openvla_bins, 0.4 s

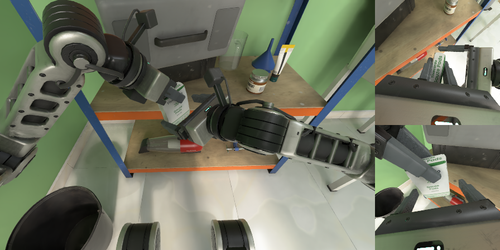R -14 -35 398, -60 -21 77, 68 -64 35, 100. L -30 -72 368, 50 16 85, 67 55 -50, 25. Camera 372, 0 -68 -73

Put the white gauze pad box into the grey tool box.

160 138 136 128 128 128 233 84 112 111 144 114 129 53
